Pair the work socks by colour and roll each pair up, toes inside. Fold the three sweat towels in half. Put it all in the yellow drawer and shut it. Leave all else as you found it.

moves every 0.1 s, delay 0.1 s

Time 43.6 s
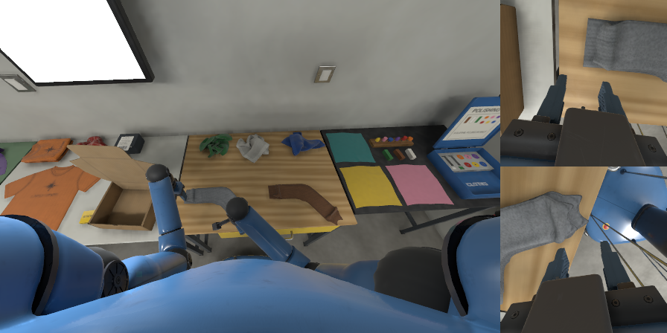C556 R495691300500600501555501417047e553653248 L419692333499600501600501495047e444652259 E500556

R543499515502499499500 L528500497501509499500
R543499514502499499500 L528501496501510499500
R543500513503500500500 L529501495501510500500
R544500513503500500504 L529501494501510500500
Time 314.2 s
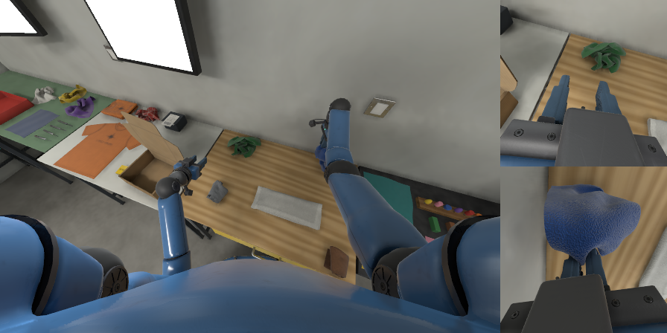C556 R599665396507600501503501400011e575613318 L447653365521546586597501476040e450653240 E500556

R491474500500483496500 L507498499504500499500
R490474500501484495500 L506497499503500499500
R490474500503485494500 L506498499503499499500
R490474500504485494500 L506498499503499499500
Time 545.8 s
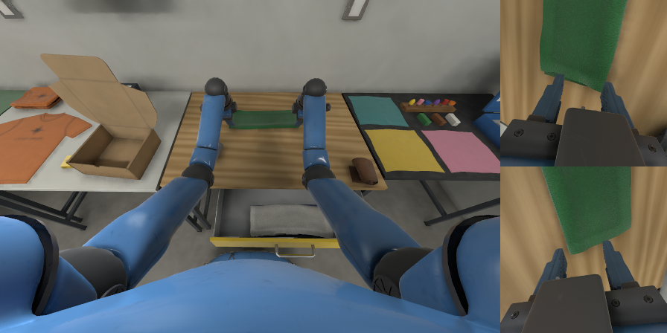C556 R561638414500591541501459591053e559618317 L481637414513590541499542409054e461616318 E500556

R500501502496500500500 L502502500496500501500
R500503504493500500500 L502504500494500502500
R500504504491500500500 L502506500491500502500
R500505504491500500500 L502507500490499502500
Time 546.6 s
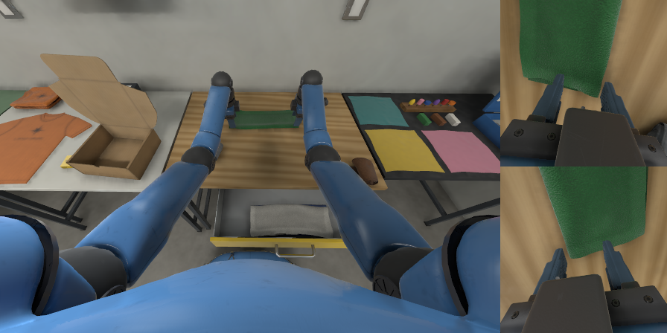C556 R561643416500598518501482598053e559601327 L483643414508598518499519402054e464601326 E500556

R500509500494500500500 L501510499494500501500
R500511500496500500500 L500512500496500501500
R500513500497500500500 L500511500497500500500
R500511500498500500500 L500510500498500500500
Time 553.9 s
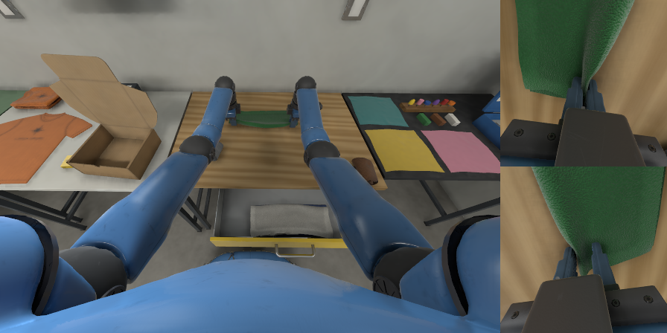C556 R558649418500598520501480598023e557601328 L483649419506598521499521402009e464596329 E500556

R500503502503500500500
hold
hold
R500503503502500500504
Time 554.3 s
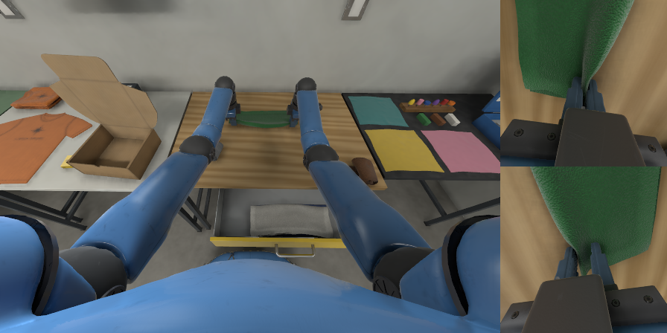C556 R558649419500597522501478597023e557604327 L483649420506598521499521402009e464596329 E500556

R500503504503500500490
R500502503
R501502503
hold
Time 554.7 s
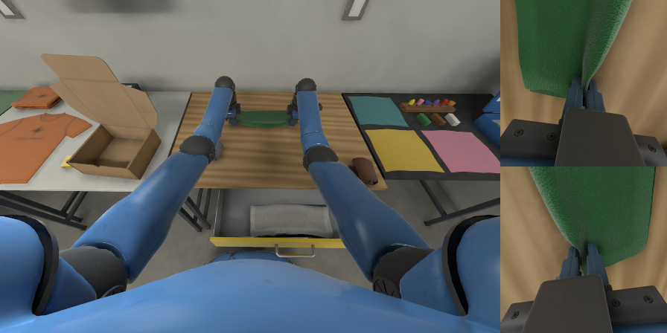C556 R558649420500597525500475597014e557605326 L483649419506598521499521402009e464596329 E500556

hold
R500502500500500500493
hold
hold
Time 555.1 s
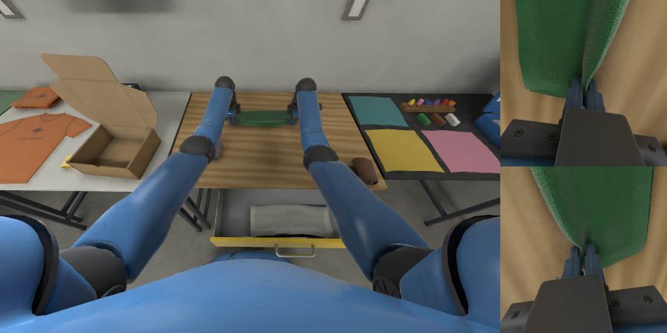C556 R558649420500597525500475597009e557604326 L483649419507598520499521402009e464596329 E500556

R500503501499500500495
R500503500499500500495
hold
R501504500
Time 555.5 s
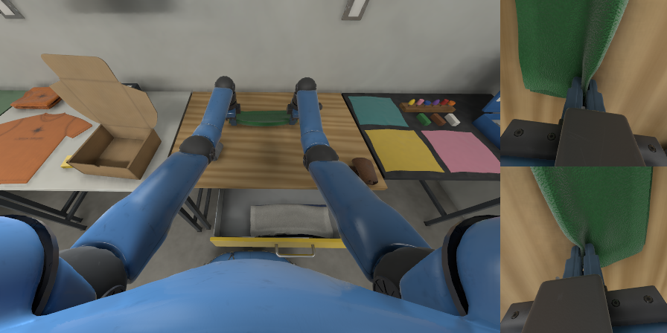C556 R558649420500597525500475597007e557604326 L483649419507598520499521402009e464596329 E500556

hold
hold
R500499500500500500500 L500496500501500500500
R500493499501500500500 L500491500502500500500
R500486498502500500500 L501485499504500500500
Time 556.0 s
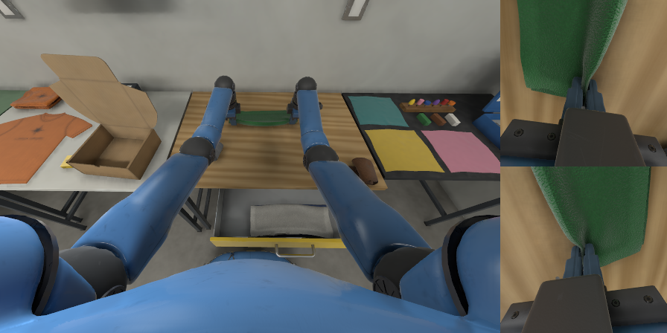C556 R558648420500597526500474597006e557604326 L483648419507597522499522402009e464597328 E500556

R500479497502500500500 L501480497505500500500
R500477496503500500500 L501478495506500501500
R500477495505500500500 L501478494506500501500
R501479492506500500500 L502479492506500500500
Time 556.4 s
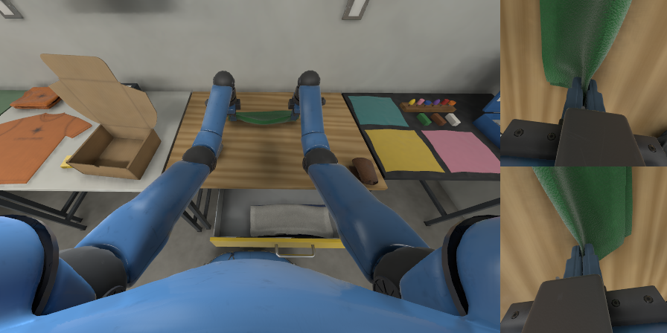C556 R558639418500595530500470595006e557606325 L483639418506595529499529404009e465603325 E500556

R502479490505500500500 L502480491506500500500
R502480488505500500500 L502481490506500501500
R502481487505500500500 L502481489506500501500
R502486488504500500500 L502485490505500500500
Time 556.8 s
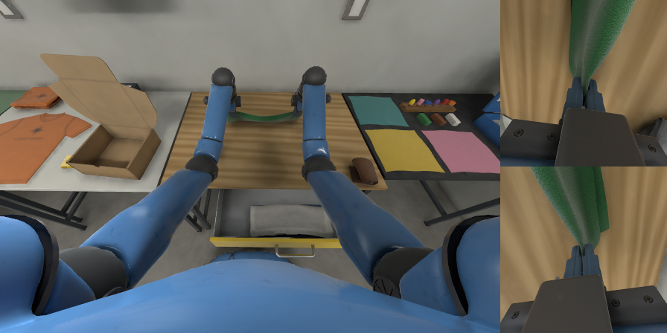C556 R559630414500592538500462592006e558612321 L484630413505592538499538407009e465610321 E500556

R501491491503500500500 L502490493503500500500
R500495496 L501495496502500501500
R500499499
hold
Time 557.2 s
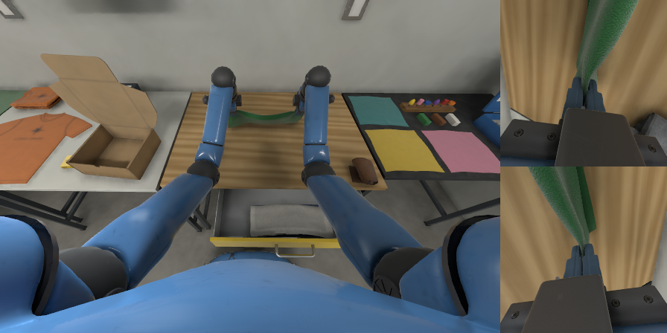C556 R559626411500591541500459591006e558615319 L485627411505591542499542409009e466613319 E500556

hold
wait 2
R500499500 L499499500
R500498500
hold
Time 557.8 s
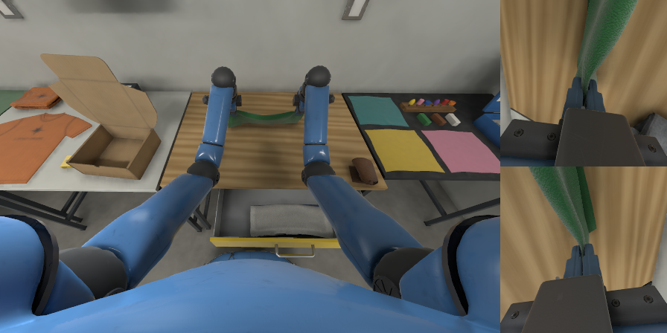C556 R559627411500591541500459591006e558615319 L484627411505591542499542409009e466613319 E500556

L500499500
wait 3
R500500500
hold
R500500499e500499498 L500500500e499499498
Re500497497 Le499497497
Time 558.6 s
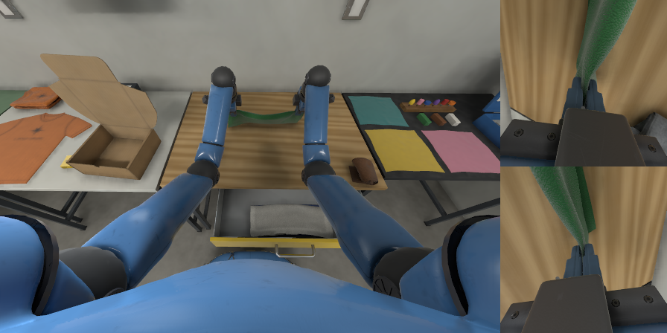C556 R559626411500591541500459591006e558615319 L484626411505591542499542409009e466613319 E500556

Re500495496 Le499496497
Re500495496 L500500499e499495496
R500500500e500493496 Le499494496
Re500492495 Le498493495
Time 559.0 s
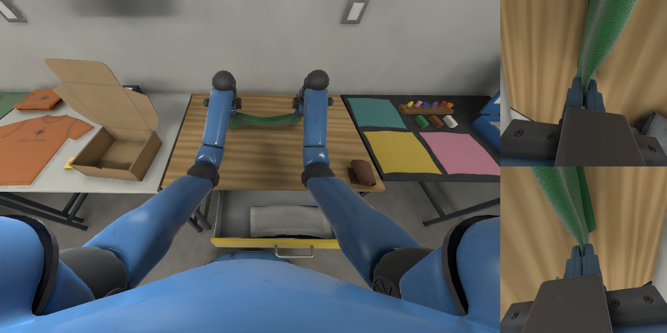C556 R559630411500591541500459591006e558617318 L484630411505591542499542409009e466615318 E500556

Re500492494 Le498492495
Re500491494 L500500500e498490495
Re500489494 Le498489494
Re500488493 Le498488494
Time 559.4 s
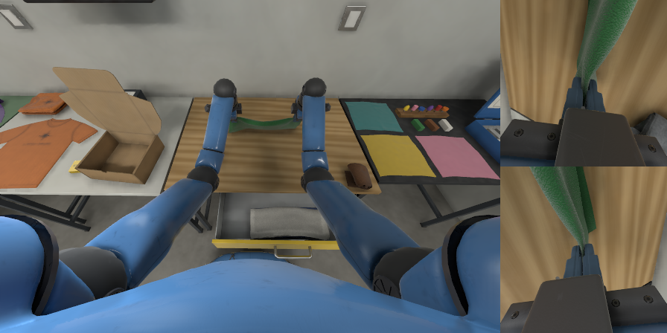C556 R559637411500591541500459591006e558620315 L484637411505591542499542409009e465618316 E500556

Re500488493 Le498488494
R500500500e500487494 Le498488494
Re500487494 Le498487494
Re500486494 Le498486495
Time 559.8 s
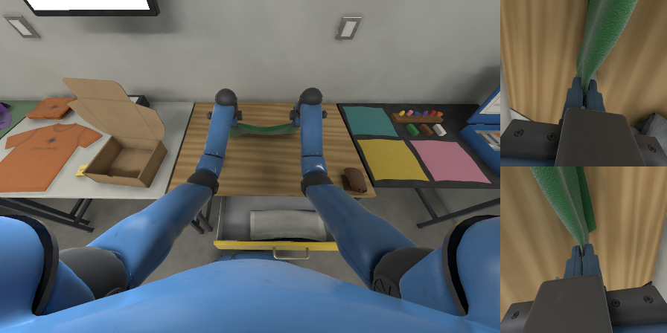C556 R559646411500591541500459591006e558623313 L484646411505591542499542409009e465621313 E500556

Re500486494 Le498486495
Re500486494 Le498486495
Re500486495 Le498486495
Re500485495 Le499485496
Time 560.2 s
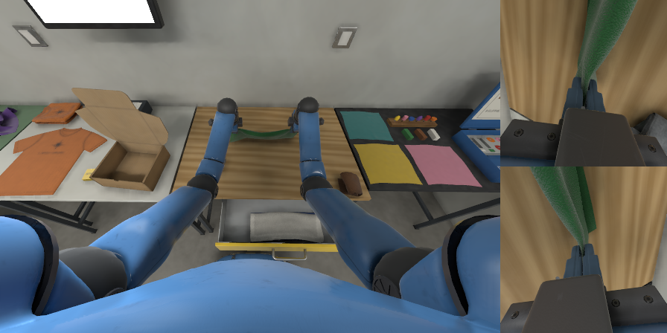C556 R559656411500591541500459591006e558625310 L484657411505591542499542409009e464623311 E500556

Re500485495 Le499485496
Re500485496 Le499485496
Re500484496 Le499485496
Re500484496 Le499483497
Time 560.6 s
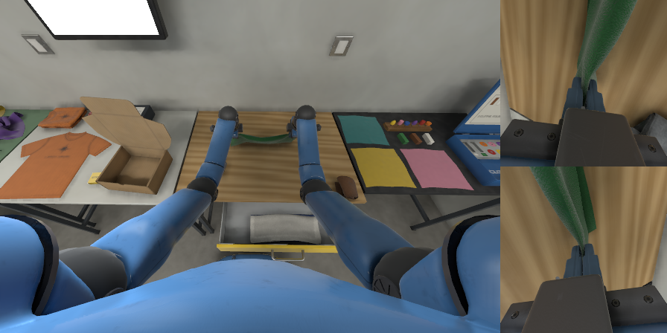C556 R559664411500591541500459591006e558627308 L484664411505591541499542409009e464625310 E500556

R500499500e500483497 Le499483497
Re500485497 L500499499e499486498
R500499499e500489498 Le499489498
Re500492498 L500499500e499492499
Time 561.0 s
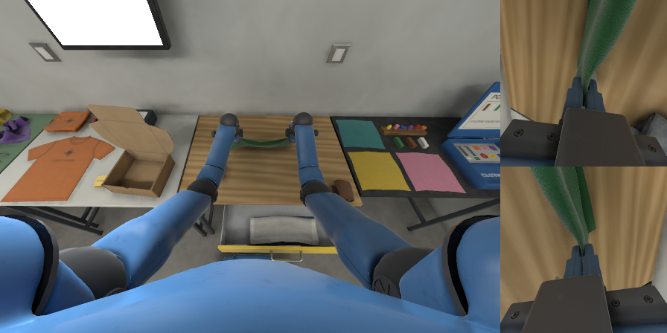C556 R559673411500591541500459591006e558628307 L484673411505591542499542409009e464626309 E500556

Re500494499 Le499493499
hold
R500498500e500497500 Le499497499
hold
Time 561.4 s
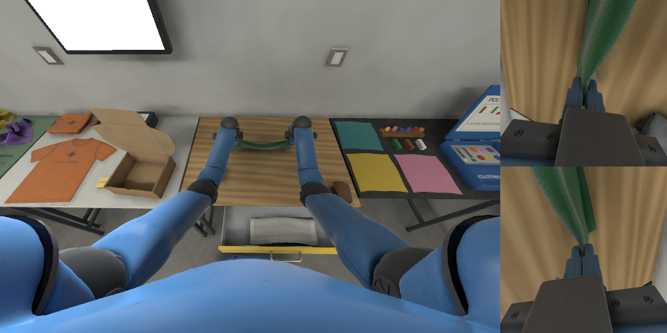C556 R559676411500591541500459591006e558629307 L484676411505591542499542409009e464626309 E500556

hold
hold
R500499500
hold
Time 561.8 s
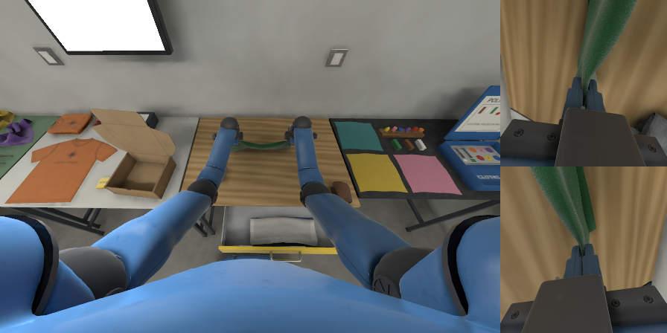C556 R559676411500591541500459591006e558629307 L484677411505591542499542409009e464626309 E500556

hold
hold
R501500493 L501500494
R503501485499500500500 L502501486499500500500
R505503478498500500500 L504503479498500500500
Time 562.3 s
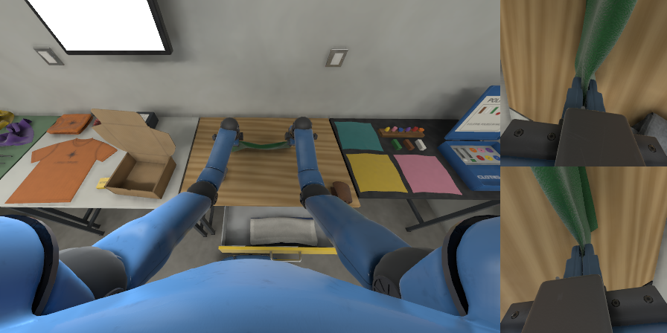C556 R559677408500591541500459591006e558630306 L485677409505591541499541409009e464627307 E500556

R506504472498500500500 L506504474498499501500
R507505470497501500500 L507505472498499501500
R507506470497501500500 L507506473497500501500
R507507470496500500500 L506507474496500501500
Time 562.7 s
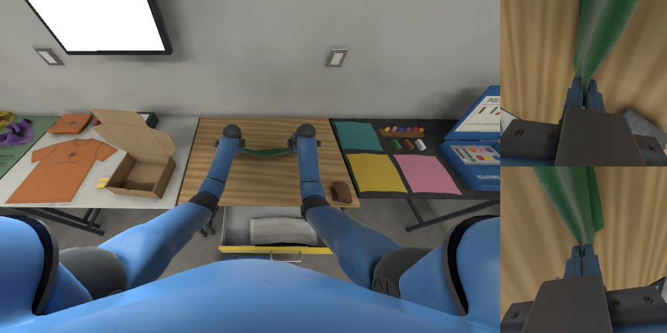C556 R562679397501593537501463593006e558637297 L487679398503592538499538408009e464634300 E500556

R506509471495500500500 L507508474495500501500
R507509472495500500500 L507510473495500500500
R507510471495500500500 L506511473495500500500
R507510470494500500500 L507510474494500501500
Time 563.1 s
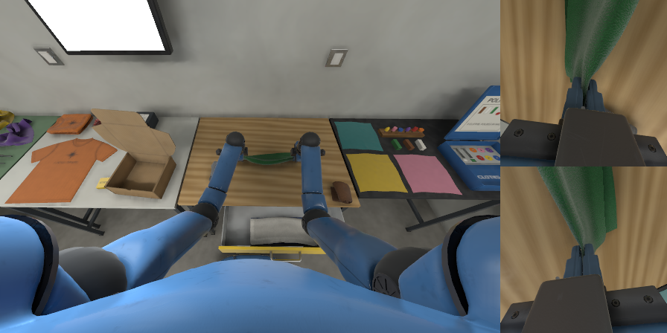C556 R565683384500595531501469595006e559642288 L490683386502595532499532405009e464638293 E500556

R507510471494500500500 L507510475494500501500
R507510471494500500500 L507511475494500501500
R507511471494500500500 L507511475493500501500
R507511471493500499500 L507511475493499501500
